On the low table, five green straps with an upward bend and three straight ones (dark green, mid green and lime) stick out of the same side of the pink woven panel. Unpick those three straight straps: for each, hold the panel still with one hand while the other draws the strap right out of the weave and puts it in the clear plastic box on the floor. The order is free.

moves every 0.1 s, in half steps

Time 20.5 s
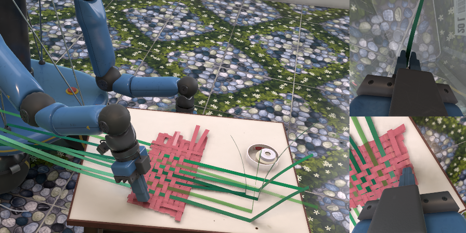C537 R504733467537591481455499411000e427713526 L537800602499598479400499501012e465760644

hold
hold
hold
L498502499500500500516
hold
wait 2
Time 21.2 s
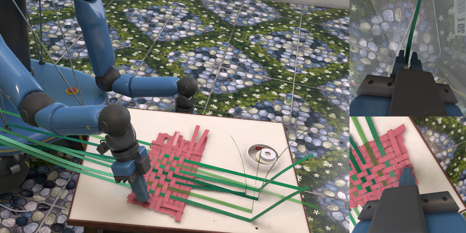C537 R504733467537591481455499411000e427713526 L536800602499598479400500501025e465760644

hold
hold
hold
hold
hold
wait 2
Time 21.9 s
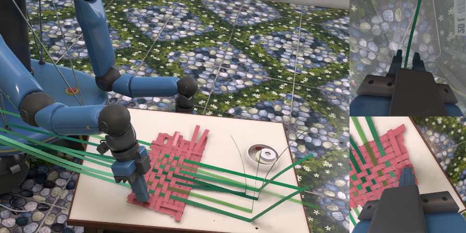C537 R504733467537591481455499411000e427713526 L536800602499598479400500501028e465760644

L502490497499496502500
L505474494494492501500
L508452486491486498500
L510434480487480498500
L513418475481476498500
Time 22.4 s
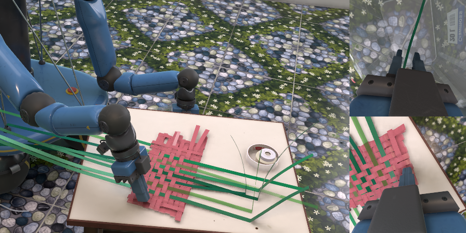C537 R504733467537591481455499411000e427713526 L538789599503596472400500490028e466760643

L516408472480472497500
L515404469479472494500
L515406466479472494500
L515406466479472494500
L515406464480472493495
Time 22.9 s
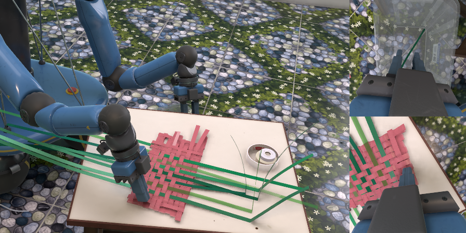C537 R504733467537591481455499411000e427713526 L542762591517588456407500464028e472758641

L515406459483470492500
L513410455484470491495
L511414448484470491500
L510418440487470490496
L508426432489470492500
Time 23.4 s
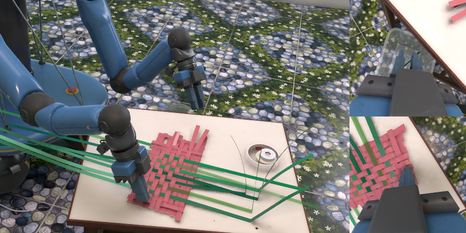C537 R504733467537591481455499411000e427713526 L546737578539579452421501438019e480753631

L507436423490472493500
L504452414495472494500
L503464405496472495500
L503476402496474495500
L503486402496476495500
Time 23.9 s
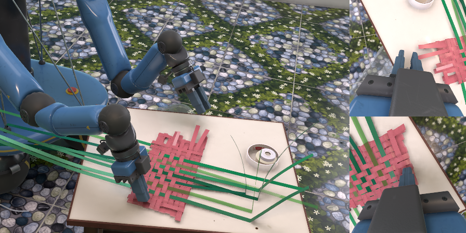C537 R504733467537591481455499411000e427713526 L547724553555573460441500419019e481744612

L502496400498476496500
L501502398498476496500
L500506400498478496500
L500510403500480497500
L501512408498480499500
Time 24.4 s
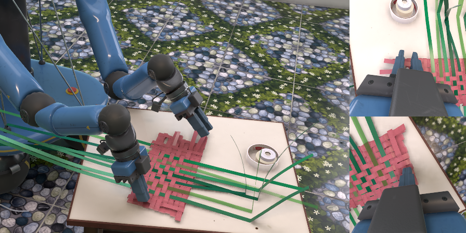C537 R504733467537591481455499411000e427713526 L547724525565571473461501408019e478733594

L502514414498482499500
L502514427500486497500
L501514441500488497500
L501512461500492500500
L501508476499496502500
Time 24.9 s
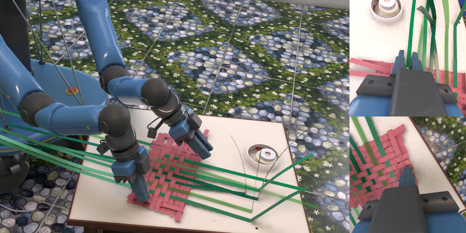C537 R504733467537591481455499411000e427713526 L547726507570569482474501403019e476721583

L501506488
hold
hold
hold
hold
L503508500
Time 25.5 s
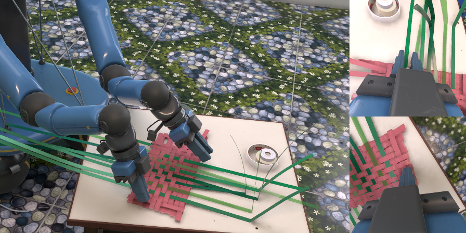C537 R504733467537591481455499411000e427713526 L547726506569570482475500403019e476720582

L503516500
L501524498
L501526498501498498500
L501524498
L501520498
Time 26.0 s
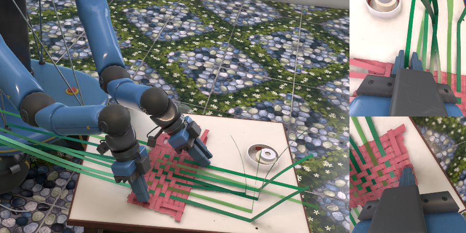C537 R504733467537591481455499411000e427713526 L547732506570569483476501403019e475722583

L500514500
L500508500
hold
L501504498502500501495
hold
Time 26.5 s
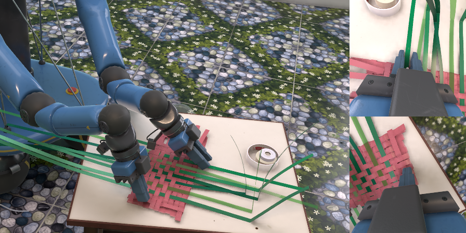C537 R504733467537591481455499411000e427713526 L547734506570569483475501403019e475722583

L500502500500500500495
L500502500500500500495
L501502498500500500495
hold
hold
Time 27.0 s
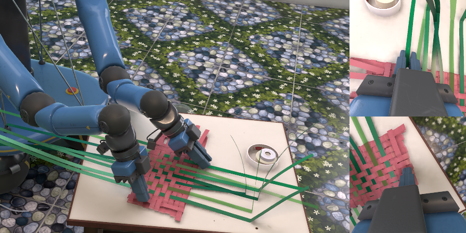C537 R504733467537591481455499411000e427713526 L547733506570569483476501403013e475722583

L500502500500500500504
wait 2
L501502498
L504500498
L510496497
L518494496
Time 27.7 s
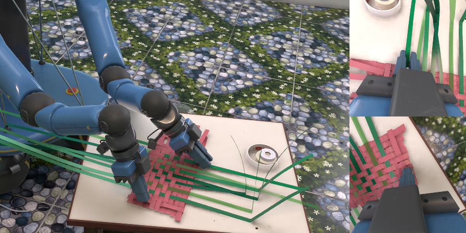C537 R504733467537591481455499411000e427713526 L548733505570569483476501403013e476721583

L530494493
L542496491
L546498489
L547498487
L546498489
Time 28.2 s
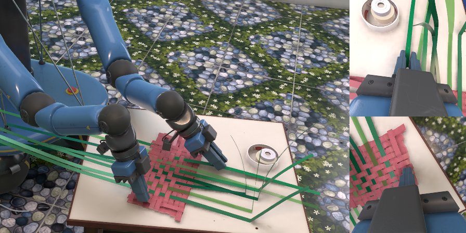C537 R504733467537591481455499411000e427713526 L559731503570569483476501403013e482713581

L542500491
L533500492
L521500496
L510502497
hold
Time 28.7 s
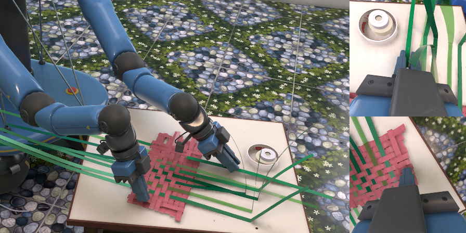C537 R504733467537591481455499411000e427713526 L566731502570569483476501403013e486706579

hold
L493492502
L485484506
L480474520500502500500
L480468537500502497500
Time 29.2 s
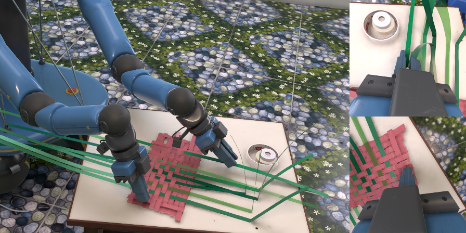C537 R504733467537591481455499411000e427713526 L564727504570569482475500403013e485710581

L486468562499504492500
L493474587497506488500
L498480600496506489500
L499482602497506490500
L499488602497504490500
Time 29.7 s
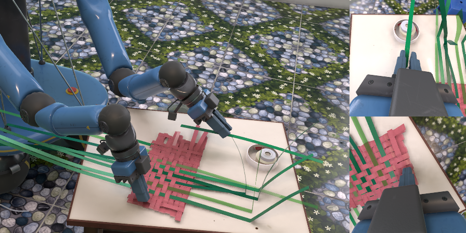C537 R504733467537591481455499411000e427713526 L561719524574562476470499405013e482731595

L498494603499504492500
L498498603498506493500
L498500603498506493500
L498504603498506496500
L498506603500506497500
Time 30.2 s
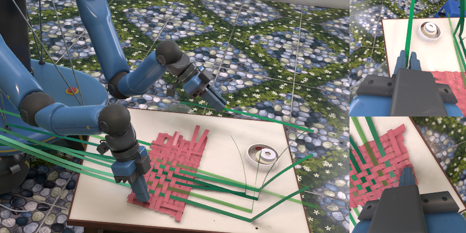C537 R504733467537591481455499411000e427713526 L559717556577556469463498407013e479746613

L498508603500506497500
L496512602500508497500
L496514602501510498500
L495516601500510500500
L495518601500510500500
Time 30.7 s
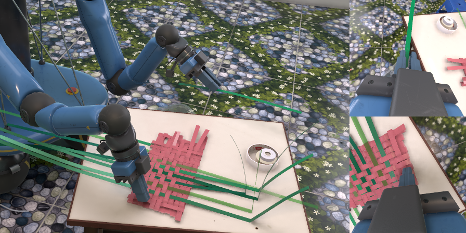C537 R504733467537591481455499411000e427713526 L558720584575554462455499411013e476755632

L496522599502512501500
L494524598502514501500
L493528597503516500500
L492534594504520501500
L490538590505522504500
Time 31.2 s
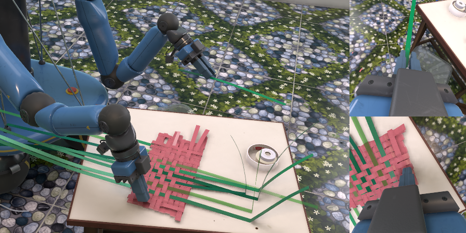C537 R504733467537591481455499411000e427713526 L556727612568554451442500419013e469759648

L488544583506526505500
L488550573508530503500
L486554562509532504500
L486558552512532504500
L487560538513532502500
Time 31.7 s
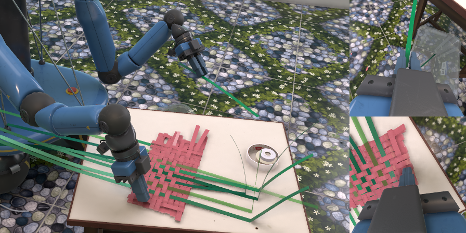C537 R504733467537591481455499411000e427713526 L552741632551561439421503438013e465760657

L484562525513534502500
L484564515515534504500
L484566505516532505500
L485568494518530506500
L484572481520528507500
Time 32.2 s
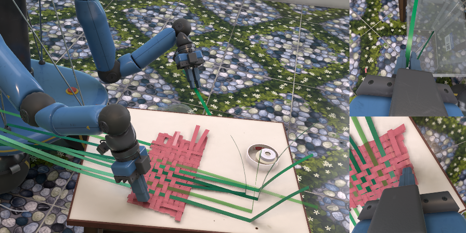C537 R504733467537591481455499411000e427713526 L547759635528571435406507467013e465760658

L485574466521526508500
L487574453523524509500
L486574442526520512500
L482572437526518512500
L481568436524516511500
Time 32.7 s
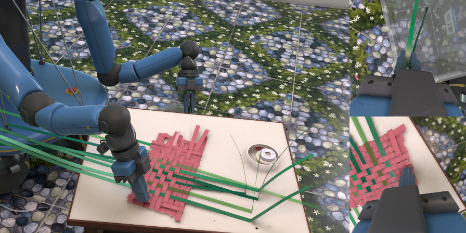C537 R504733467537591481455499411000e427713526 L543780622507586449401502490013e465760652

L482564437521514508500
L482556444518510506500
L483550452516506505500
L482546457515506504500
L484542461513506502500
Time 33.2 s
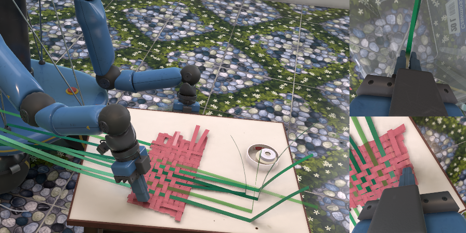C537 R504733467537591481455499411000e427713526 L538795607497594465400497499013e465760647

L488534469509504502500
L491524478507502500500
L496512489504502501500
hold
hold
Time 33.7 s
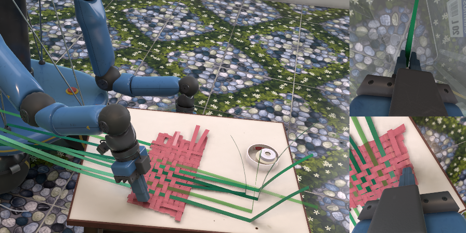C537 R504733467537591481455499411000e427713526 L535801602495595470400496502013e464760645

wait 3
L500500500
hold
hold
L500502500500500500515
hold
hold
L500500500
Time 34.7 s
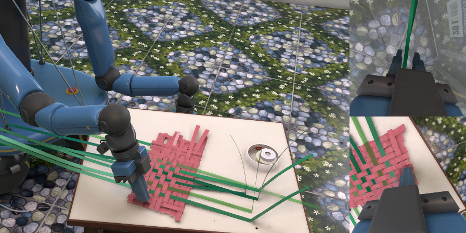C537 R504733467537591481455499411000e427713526 L536800602495595470400496502028e464760645

hold
hold
hold
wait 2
L501486496497496500500
L504466491493490500500
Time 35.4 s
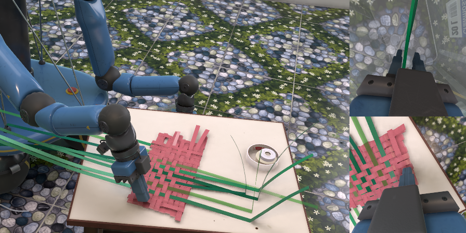C537 R504733467537591481455499411000e427713526 L536799601496595469400496501028e464760645

L510438483490484497500
L512416477487478498500
L511404471484474498500
L513400470482472497500
L514400468482472494500
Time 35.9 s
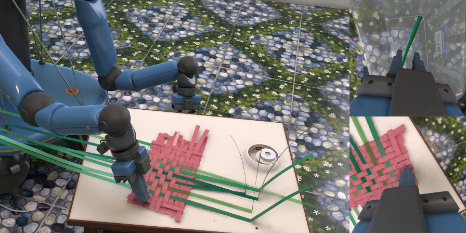C537 R504733467537591481455499411000e427713526 L539775595507590457402498479028e468759644

L515400466482472494500
L515402464484472495500
L514402461485472494495
L513404455486472492500
L511410451486472492495
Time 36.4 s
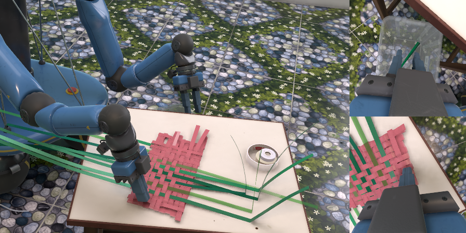C537 R504733467537591481455499411000e427713526 L543747584526581448411499454028e476756638

L510416443488472493500
L512422434490472493496
L512432424492472491500
L509446414493472492500
L508462409494472495500
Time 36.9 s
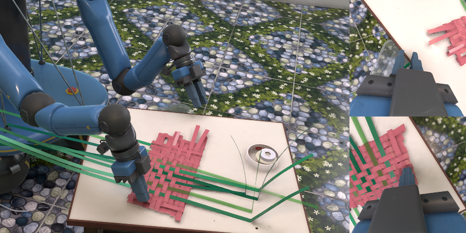C537 R504733467537591481455499411000e427713526 L545728568544574450426499433019e482749622

L507472403495474494500
L507482400495474494500
L506492398496474495500
L506500398496476495500
L505504399498478493500
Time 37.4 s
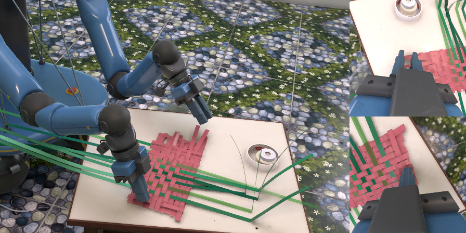C537 R504733467537591481455499411000e427713526 L547722537561569461447499415019e479740604

L505508399499478494500
L505510399498478496500
L503514405498478496500
L503516412498480496500
L503516422500484497500
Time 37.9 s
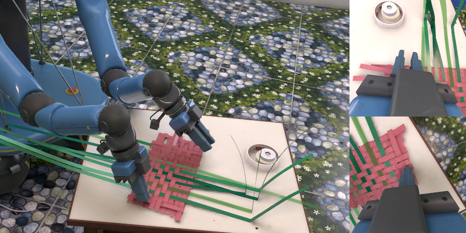C537 R504733467537591481455499411000e427713526 L548724510571566474467499406019e476726587

L505516434500486497500
L504514451500490497500
L503510470501494498500
L504508485
hold
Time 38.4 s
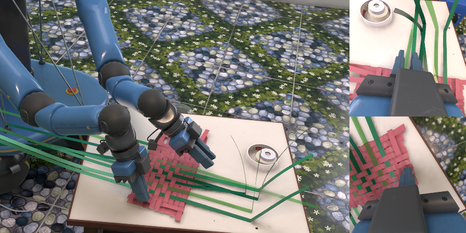C537 R504733467537591481455499411000e427713526 L548726498574564481475500403019e475715579

hold
L500504500
hold
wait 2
L503506500
hold
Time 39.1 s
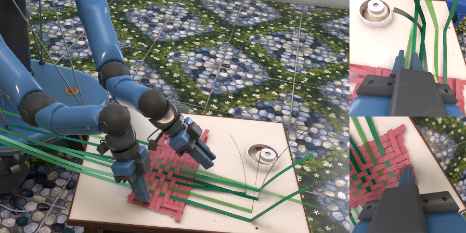C537 R504733467537591481455499411000e427713526 L548726499574564481475500403019e475715579

hold
hold
L500508497
L500516497
L500524497499498502500
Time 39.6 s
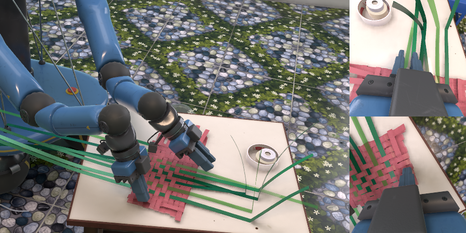C537 R504733467537591481455499411000e427713526 L548728498574564481475500403019e475716579

L501526498
L501524498
L501520498
L500514500
L500508500
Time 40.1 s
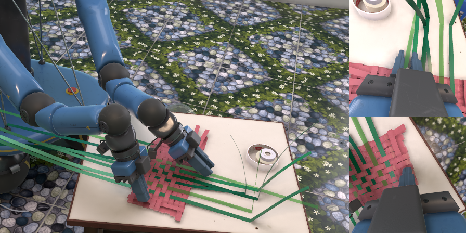C537 R504733467537591481455499411000e427713526 L548733498574564481476500403019e475717580

L501506498
L501506498500500500495
hold
L500504500500500500495
L500504500502500501495
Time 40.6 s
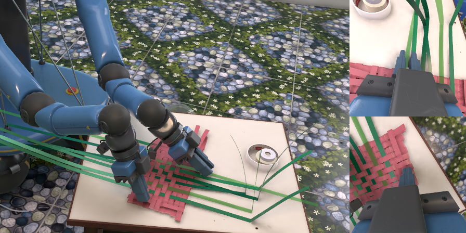C537 R504733467537591481455499411000e427713526 L548733498574564481476499403012e475718580

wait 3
L501504498500500500496
hold
hold
L502502501
hold
L502498501500496500500
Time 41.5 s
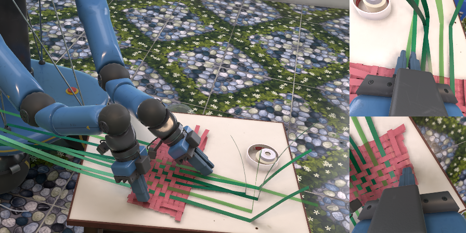C537 R504733467537591481455499411000e427713526 L548733498574564481476499403011e475718580

L502496501
L504496501502494501500
L509496502502492501500
L514498501500494500500
L523502499500496500500
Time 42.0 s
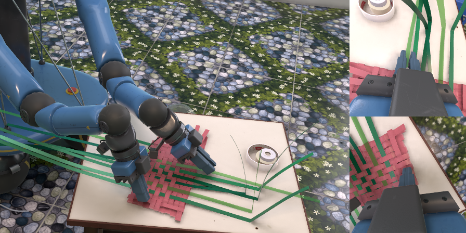C537 R504733467537591481455499411000e427713526 L550732499575565485481500402011e476714578

L532502497500496500500
L539498494
L544498495500498500500
L548500496
L546500495500498500500
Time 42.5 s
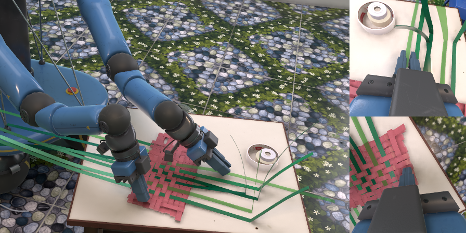C537 R504733467537591481455499411000e427713526 L561731498575564487483500401011e482704576

L542498494500498500500
L531498495
L518500499
L508502499
hold
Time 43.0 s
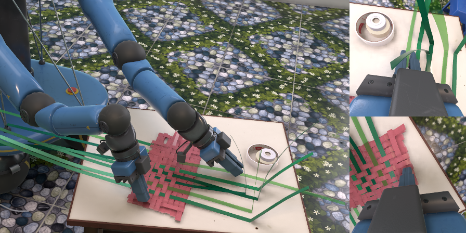C537 R504733467537591481455499411000e427713526 L568731498576564488484500401011e486693575

hold
hold
L496496502
L489488504
L484480515
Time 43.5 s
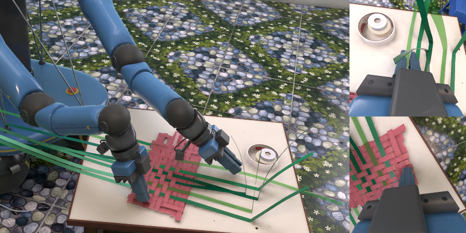C537 R504733467537591481455499411000e427713526 L567728498576564488484499401011e485697575

L480474527500500497500
L484478545498502496500
L489482562499504494500
L494484575500504493500
L496486589499506492500
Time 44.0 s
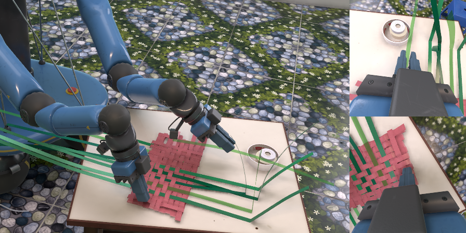C537 R504733467537591481455499411000e427713526 L563722515578560483480499402011e482719585

L497488598499506492500
L496492602498506493500
L496494602499506494500
L498496603499508494500
L498496603499508494500
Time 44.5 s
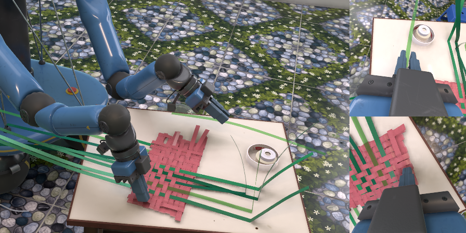C537 R504733467537591481455499411000e427713526 L561719543580555476472498404011e479739603

L498498603499506494500
L498502600500506497500
L496504602500508497500
L498504603500510497500
L498508603498508499500
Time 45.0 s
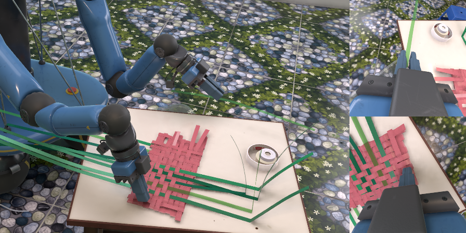C537 R504733467537591481455499411000e427713526 L559719572580551468464497407011e476751621

L498510600498508499500
L496510599500510497500
L495512601501512498500
L495516601500512500500
L494518598500512500500
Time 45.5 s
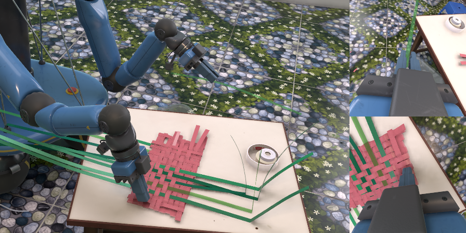C537 R504733467537591481455499411000e427713526 L558722601576550459454497411011e471758640

L493520597502514501500
L491524596503518502500
L491532596504520501500
L489536592506522502500
L486542582508526503500
